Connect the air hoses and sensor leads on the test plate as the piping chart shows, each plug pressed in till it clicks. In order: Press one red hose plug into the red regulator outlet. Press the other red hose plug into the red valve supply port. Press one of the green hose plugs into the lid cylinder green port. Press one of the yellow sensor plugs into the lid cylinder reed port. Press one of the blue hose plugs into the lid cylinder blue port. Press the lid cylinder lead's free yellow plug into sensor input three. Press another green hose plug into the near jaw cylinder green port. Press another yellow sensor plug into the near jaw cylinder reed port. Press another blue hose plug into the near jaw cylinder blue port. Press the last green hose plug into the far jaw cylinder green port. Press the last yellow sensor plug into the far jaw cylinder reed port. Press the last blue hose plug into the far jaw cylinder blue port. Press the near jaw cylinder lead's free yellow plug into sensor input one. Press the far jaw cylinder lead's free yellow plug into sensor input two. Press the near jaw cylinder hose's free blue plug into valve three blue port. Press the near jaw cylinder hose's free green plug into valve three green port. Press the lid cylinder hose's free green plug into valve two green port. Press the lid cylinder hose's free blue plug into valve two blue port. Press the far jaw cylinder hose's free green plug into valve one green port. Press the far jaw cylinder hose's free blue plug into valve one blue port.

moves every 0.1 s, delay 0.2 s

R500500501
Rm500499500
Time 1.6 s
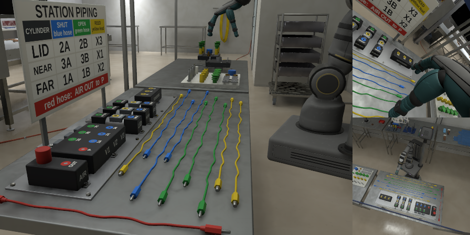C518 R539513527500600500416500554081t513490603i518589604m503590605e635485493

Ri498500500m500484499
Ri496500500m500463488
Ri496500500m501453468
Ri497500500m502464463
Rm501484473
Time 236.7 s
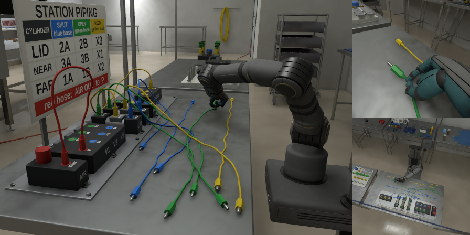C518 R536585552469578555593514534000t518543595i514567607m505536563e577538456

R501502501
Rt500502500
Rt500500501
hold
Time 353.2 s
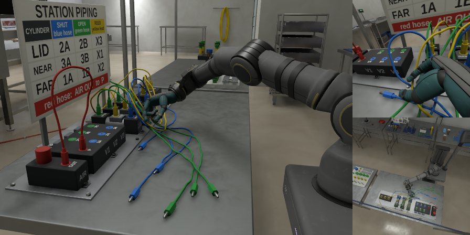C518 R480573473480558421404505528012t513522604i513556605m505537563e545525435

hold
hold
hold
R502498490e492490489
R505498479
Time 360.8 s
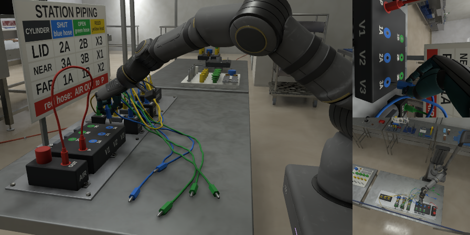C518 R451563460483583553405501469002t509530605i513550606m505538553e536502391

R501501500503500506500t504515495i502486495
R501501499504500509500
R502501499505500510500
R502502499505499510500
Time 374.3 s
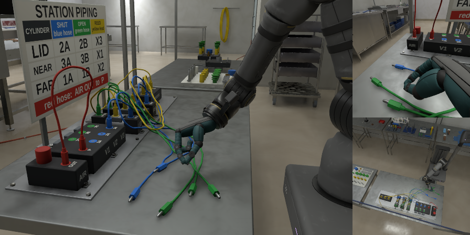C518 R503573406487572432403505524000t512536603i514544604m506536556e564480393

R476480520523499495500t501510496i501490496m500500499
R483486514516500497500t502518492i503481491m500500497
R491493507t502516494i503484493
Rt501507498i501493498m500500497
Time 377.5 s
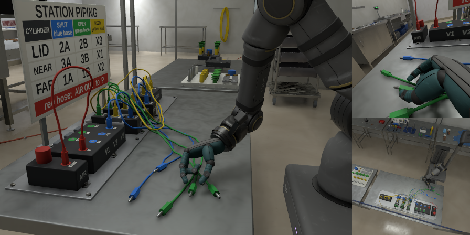C518 R509583400484555418403506523012t512522604i513557605m506537562e548490397

R504506501
R501507501
hold
R500504501t498500501
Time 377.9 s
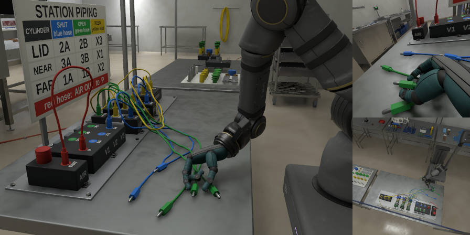C518 R511586399483554418403506523012t513523604i513557605m506537562e546492398

Ri499500500
Rt496500501i499499500
hold
Rt495500500i499498500
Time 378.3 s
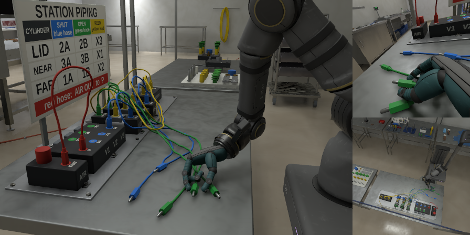C518 R511587399483554418403505523012t516523605i514557605m506537562e545493399

Rt494500500
Ri498498500
R500503500t493500499
hold
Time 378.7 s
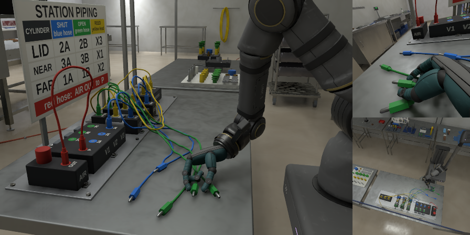C518 R511587399483554418403505523012t515523605i514557606m506537562e545493399

Rt493500498
hold
Rt493499499
Rt495501500i499495499
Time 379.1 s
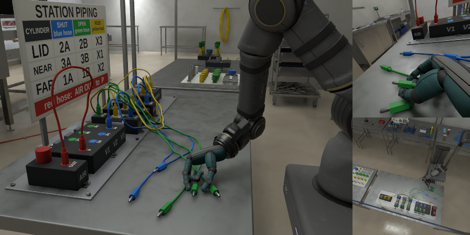C518 R511587399483554418403505523011t514523604i513556606m506537562e545493399

Rt498503501i500493500
hold
Rt499504500i501492499
Rt500505500i500490499
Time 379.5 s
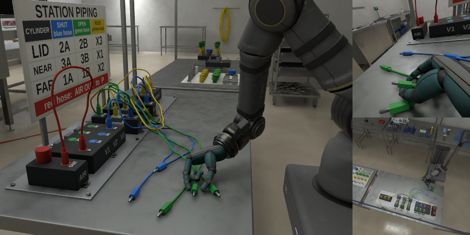C518 R510587399483554418403505523009t513525605i513555606m506537562e545493398

Rt500505500i500490499
Rt500504499i500491498
Rt501515495i502481493m500500498
Rt502523491i504472488m500500497
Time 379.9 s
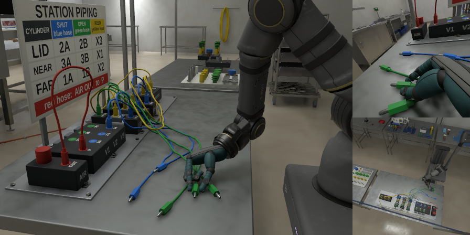C518 R510587400483554418403505523005t512527605i514552607m506537562e545493399

Rt503526489i505470486
Rm500500497
hold
R501502499m500500497
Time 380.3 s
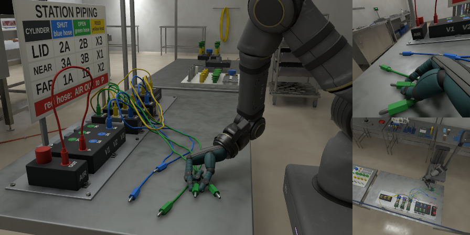C518 R510587399483554418403505523002t512529605i514549607m506537560e545493399

R501492501
R500479503502500499500
R493467510507500498500t503523491i504474488m500500498
R487463515513499497500t504520493i504478491m500500498
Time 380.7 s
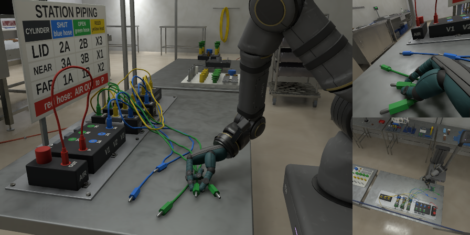C518 R511587399483554418403506523002t512529605i514549607m506537557e545492399

R480467519518499496500t505522491i504476489m500500498
R476472521521499496500t505517495i503482493m500500498
R474477521523499495500t505514496i503486495m500501498
R474478521523499495500t505515495i503484494
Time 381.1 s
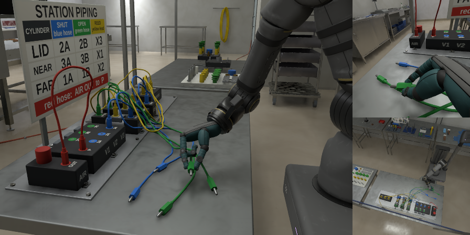C518 R506574405486567427403505523002t509528605i513548606m506537554e560482394

R474479521523499495500
R474479521523499496500t504518494i501482493
R474480521524499495500t504515496i501486495
R474480521524499495500t505516495i498486494
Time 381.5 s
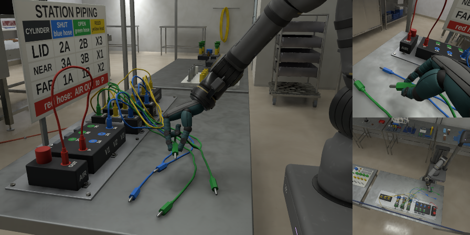C518 R497567413492585448403505523003t510527605i515547606m506538553e570478392

R473480521524499495500t507514496
R473480521523499496500t509515495i499486494
R474481520523499496500
R474482520523499496500t507516495e484505485
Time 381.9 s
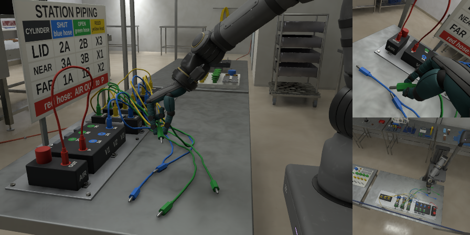C518 R490562420497596472403504523002t507528605i515547606m506538553e572478390

R472483520523500496500t505519494i502483494
R470485521523500496500t504521492i502481492
R467489522522499496500t504523491i503478490
R465493524521499495500t504525490i502476488
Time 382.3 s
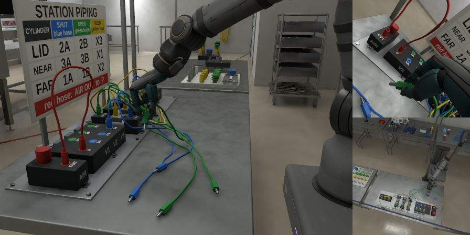C518 R480555428502600499403502523003t511527605i515548606m506538553e567479386

R461498525520499496500t506527489i503474487
R459502526519500496500
R457505526517499497500
R457507526516499497500i505475488
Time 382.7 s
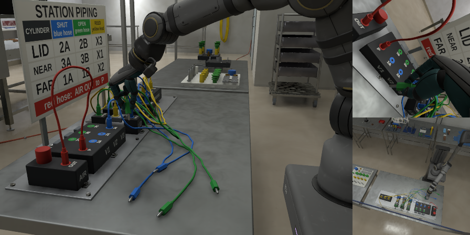C518 R468552437508597525403502523002t509528605i514547606m506538553e554486380

R459509526514499498500
R462510526513499498500
R467511527510500499500
R471512527508500499500
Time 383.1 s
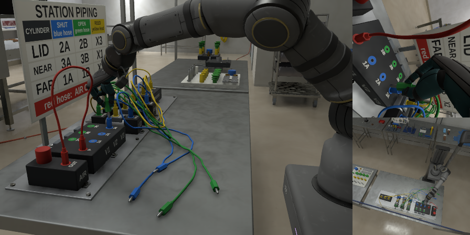C518 R452554447511589545402501522002t509528605i513547606m506538553e539498380

R474514527506500500500
R477515526505499500500
R482516524
R488516521
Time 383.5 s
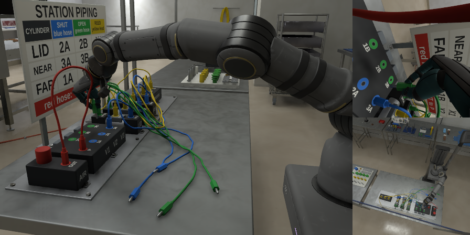C518 R442557455513584553403501522002t509528605i513547606m506538553e529512387

R494512514t507524490i504477489
R497506507500500500500t506518494i503483493
Rt506514496i502487495
Rt506515496
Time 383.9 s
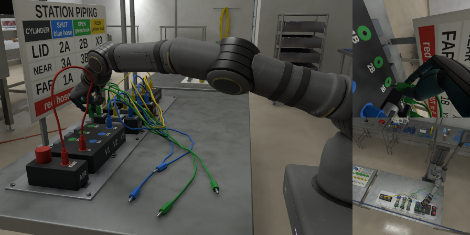C518 R437563463513583555402500522002t509528605i514547606m506538553e526521396

R501499501i500486495
Ri502486495
hold
Rt501515495
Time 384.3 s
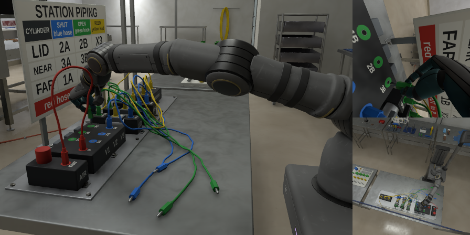C518 R437563463513583555402501522003t512527605i513548606m506538553e526522397

hold
hold
R499503502
R499506503
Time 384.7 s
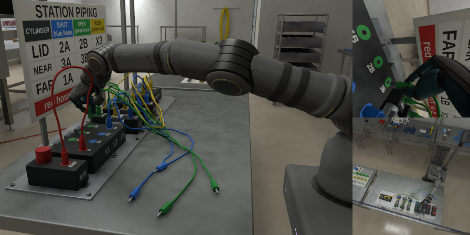C518 R437563463513583555402501522003t511527605i514548607m506538553e526522397

R499509504
R499509502
R500507501
hold
